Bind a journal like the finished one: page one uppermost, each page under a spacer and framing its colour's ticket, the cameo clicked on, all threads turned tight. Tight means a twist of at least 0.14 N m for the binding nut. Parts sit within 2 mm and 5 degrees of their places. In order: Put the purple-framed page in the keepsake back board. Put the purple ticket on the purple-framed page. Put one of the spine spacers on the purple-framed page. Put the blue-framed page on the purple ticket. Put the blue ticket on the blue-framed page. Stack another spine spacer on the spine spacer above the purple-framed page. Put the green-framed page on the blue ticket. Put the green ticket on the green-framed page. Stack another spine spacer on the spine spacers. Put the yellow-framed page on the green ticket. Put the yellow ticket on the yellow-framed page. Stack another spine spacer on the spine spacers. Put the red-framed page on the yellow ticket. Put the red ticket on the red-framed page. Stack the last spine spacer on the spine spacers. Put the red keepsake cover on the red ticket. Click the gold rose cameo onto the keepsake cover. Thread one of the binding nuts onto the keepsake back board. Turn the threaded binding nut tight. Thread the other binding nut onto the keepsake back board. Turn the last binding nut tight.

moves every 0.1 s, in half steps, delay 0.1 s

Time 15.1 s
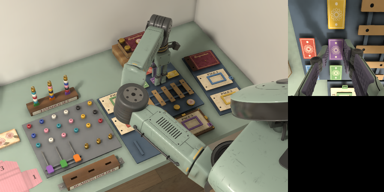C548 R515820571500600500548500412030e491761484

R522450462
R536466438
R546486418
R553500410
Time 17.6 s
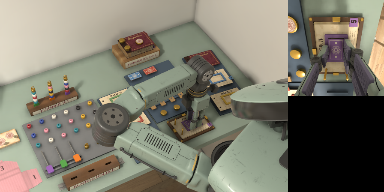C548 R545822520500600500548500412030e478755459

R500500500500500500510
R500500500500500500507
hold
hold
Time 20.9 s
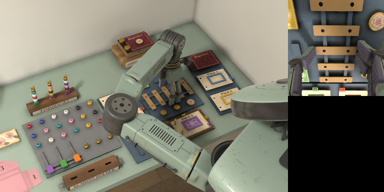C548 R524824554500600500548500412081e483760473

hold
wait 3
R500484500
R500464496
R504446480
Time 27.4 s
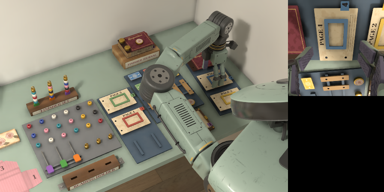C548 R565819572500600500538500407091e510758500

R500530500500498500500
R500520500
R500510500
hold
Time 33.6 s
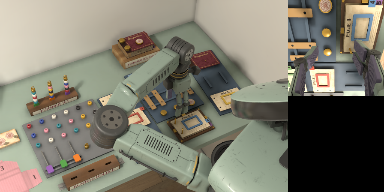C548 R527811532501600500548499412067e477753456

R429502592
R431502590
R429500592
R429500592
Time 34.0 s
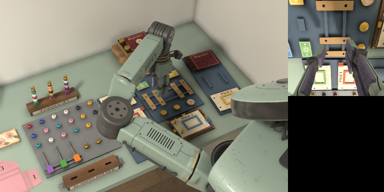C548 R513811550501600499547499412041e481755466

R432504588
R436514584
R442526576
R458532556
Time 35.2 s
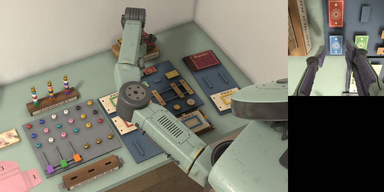C548 R493819576500600500547500412041e493763486

R502522500
hold
R500502500
hold
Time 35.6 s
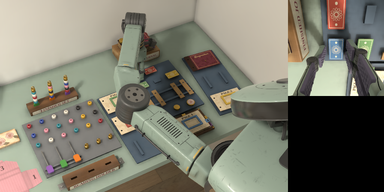C548 R493823577500600500548500412041e492764486

R500500500500500500485
hold
hold
hold
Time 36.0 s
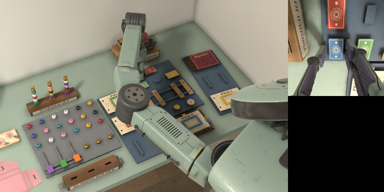C548 R493823577500600500548500412035e492764486

hold
hold
hold
hold
R500482500
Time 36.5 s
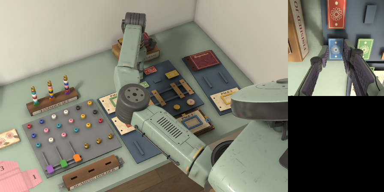C548 R493823577500600500548500412030e492764486

R504464496
R518452480
R534454462
R552468440
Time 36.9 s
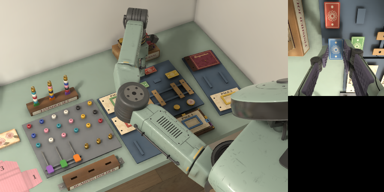C548 R496815574499600500548501412030e492761485

R568486426
R574500418
R574502418
R574502416
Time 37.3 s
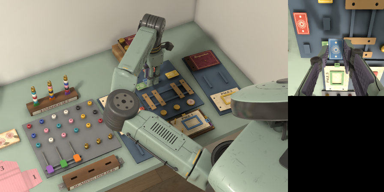C548 R509813559499600501548502412030e485756473

R574500416
R574500418e482498462
R574500418
R574502420
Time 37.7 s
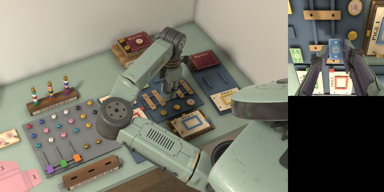C548 R526813540499600501548501412030e479754462

R574502420
R570510424
R562520430
R546524450
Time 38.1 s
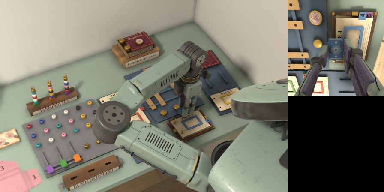C548 R539814525499600501548501412030e478752459

R528522470
R514516486
hold
hold
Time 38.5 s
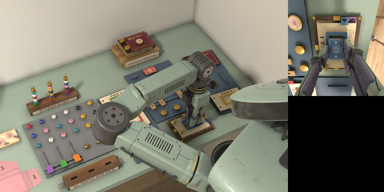C548 R544818520500600500548500412030e478753458

hold
R500508500
R500514500
R500516500
R500512500
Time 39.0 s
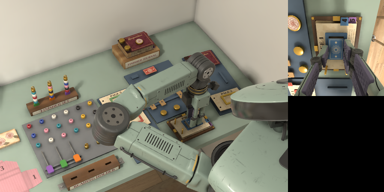C548 R544819520500600500548500412030e478754459

hold
hold
R500500500
hold
R500500500500500500510
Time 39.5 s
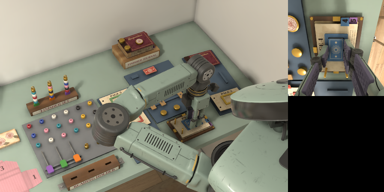C548 R544821520500600500548500412030e478755459

R500500500500500500507
hold
hold
hold
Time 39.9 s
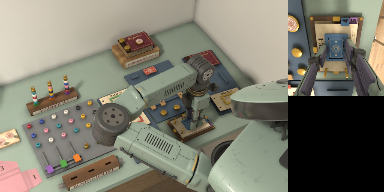C548 R544821520500600500548500412037e478755459

hold
R500482500500500500540
R496464504500500500540
R480452520500500500540
R464456538500500500540
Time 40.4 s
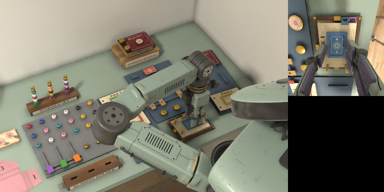C548 R544816520500600500548500412045e478753458

R442470558500500500538
R430490570
R424500578
R422504580
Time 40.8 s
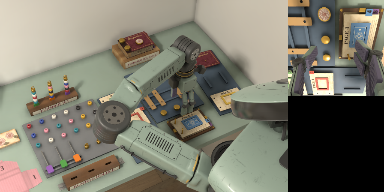C548 R531811533500600500548500412080e478752459

R430518572
R438530562
R456536544
R476532526
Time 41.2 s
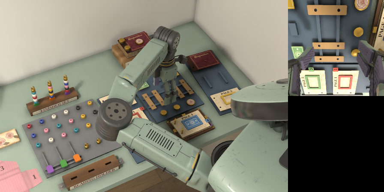C548 R518815547500600500548499412087e480756464

R490522512
hold
hold
hold
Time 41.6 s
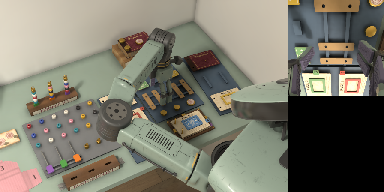C548 R515818549500600500548500412087e480758466

hold
R500514498
R500526498
R500528500
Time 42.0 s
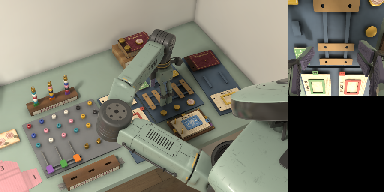C548 R516820549500600500548500412087e480759466

R500522502
hold
hold
hold
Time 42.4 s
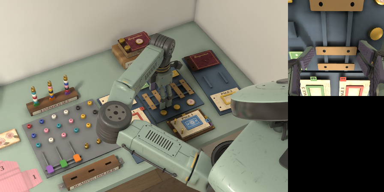C548 R516824549500600500548500412087e479761466

R500500498500500500489
hold
R500500500
hold
hold
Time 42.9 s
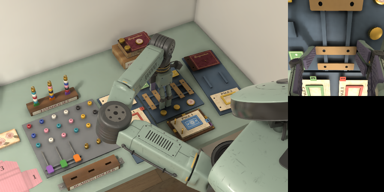C548 R516824549500600500548500412081e479761466

hold
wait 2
R500484500
R502466498
R508448484
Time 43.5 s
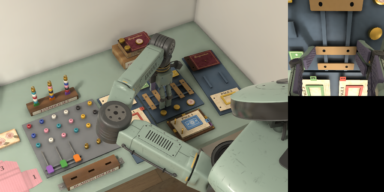C548 R516823549500600500548500412081e480760466

R516444464
R528462438
R538484416
R545498406
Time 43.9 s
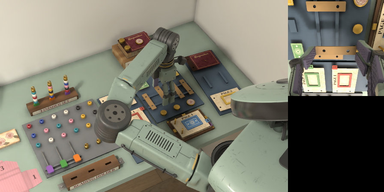C548 R519813542499600501548501412081e478755461

R547500404
R543504410
R538508416
R530510436e490508468
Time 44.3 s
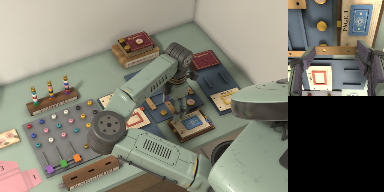C548 R528813523499600501548501412081e475752449

R520510460
R510508482
hold
hold
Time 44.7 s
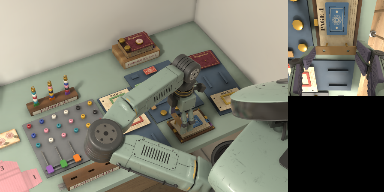C548 R532814513500600500548501412081e474753444

hold
R500502500
R500506500
R500512500
R500518500
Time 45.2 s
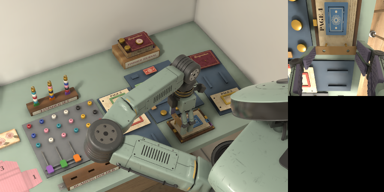C548 R532815513500600500548500412081e473754444

R500526500
R500530500
R500528500
R500522500
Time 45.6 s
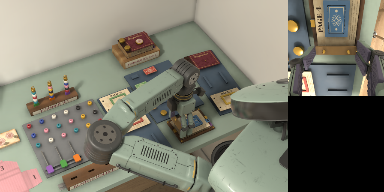C548 R532820513500600500548500412081e473756445

R500512500
hold
hold
hold
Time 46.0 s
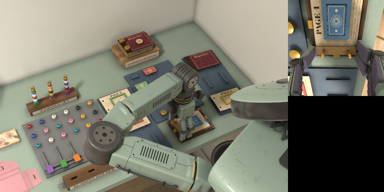C548 R532823513500600500548500412081e473757445

R500500500500500500510
R500500500500500500507
hold
hold
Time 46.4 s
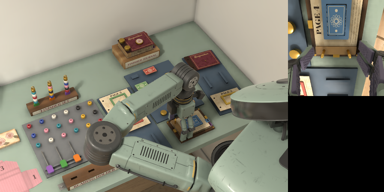C548 R532823513500600500548500412088e473757445

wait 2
R500482500500500500503
R496464502
R476450512
R454450522
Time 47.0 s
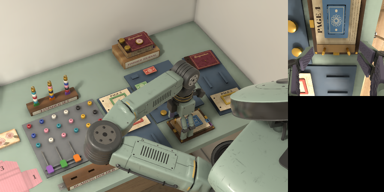C548 R531818513500600500548500412091e473755444

R426466536
R410488545
R402500549
R400502549500500500500
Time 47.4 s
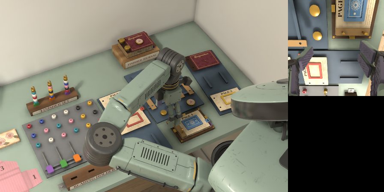C548 R518812520500600500547500412091e473754442

R400502549
R400500549
R400500549
R402502549
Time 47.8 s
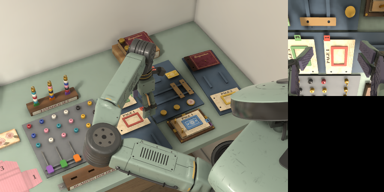C548 R497812530501600500547499412091e473757444

R408514547
R418526542
R442530530
R464528520
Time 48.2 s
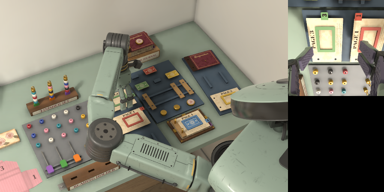C548 R479815540501600500547499412091e474760450

R486518510
hold
hold
hold
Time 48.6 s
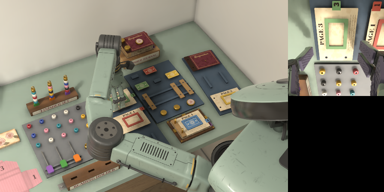C548 R474819542500600500547500412091e474762452

R500514500
R502528500
R502530500
R500520500
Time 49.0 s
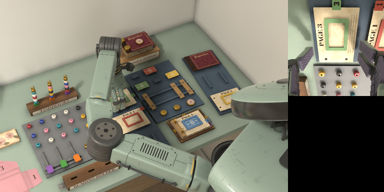C548 R474822542500600500548500412091e473764452

hold
R500504500
hold
R502500500500500500486
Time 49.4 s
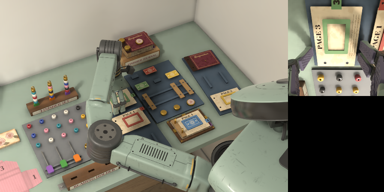C548 R474824542500600500548500412091e473765452

hold
hold
hold
hold
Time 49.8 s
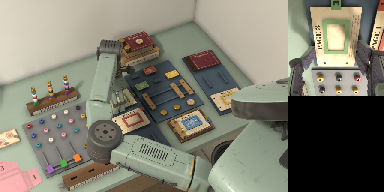C548 R474824542500600500548500412081e473765452

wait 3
R498484500
R502466498
R514448494
R532442488
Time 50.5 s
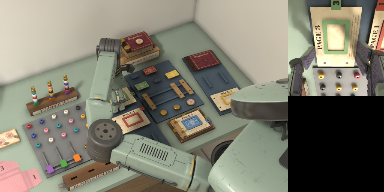C548 R474821542500600500548500412081e474763452

R556460478
R580480468
R594496463
R594498463
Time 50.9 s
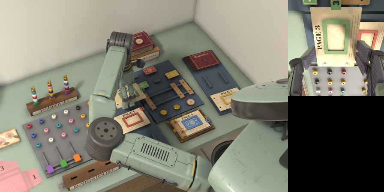C548 R485813538499600501547501412081e474758448

R596500463
R596502463e500498496
R598502463
R598500463
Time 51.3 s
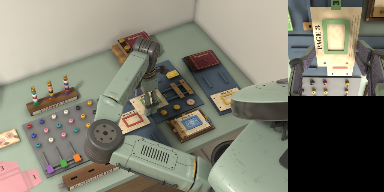C548 R505812530499600501547501412081e473756445

R598500463
R596500465
R592504467
R580508468
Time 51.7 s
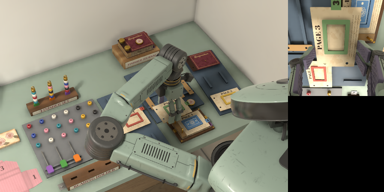C548 R527812521499600501548501412081e475753448

R560510476
R540510484
R520506492
hold
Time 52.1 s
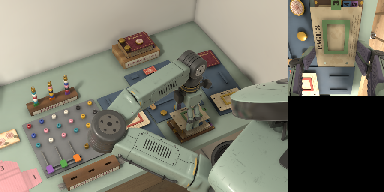C548 R538814517500600500547500412081e476752451

hold
hold
R500504502500502500500
R500508502
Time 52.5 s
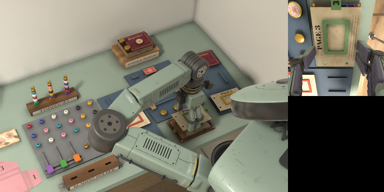C548 R539814517500600500547500412081e476752451

R500512500
R500516500
R500524500
R500530500
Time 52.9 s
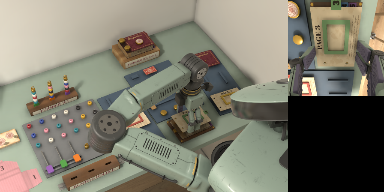C548 R539818517500600500547500412081e475754452

R500528500
R500520500
R500510500
R500504500
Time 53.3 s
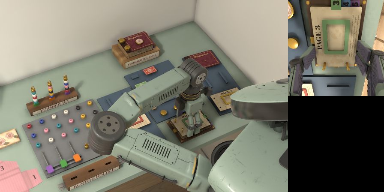C548 R539823517500600500547500412081e475756452

hold
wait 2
R500500500500500500510
R500500500500500500508
hold
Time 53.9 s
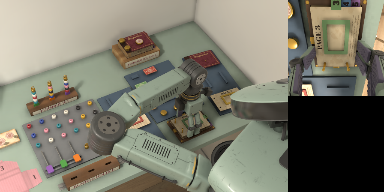C548 R539823517500600500547500412085e475756452

hold
hold
hold
R500482500
R498464502
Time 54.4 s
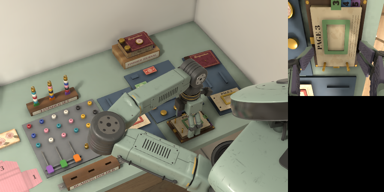C548 R539822517500600500547500412089e475756452

R488446514
R476444530500500500460
R458460552500500500460
R440482572500500500460
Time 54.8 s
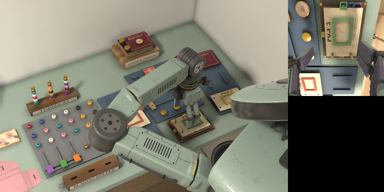C548 R534811523500600500547500412085e476752453

R432498582500498500460
R432502584500498500462
R432500584
R432500584
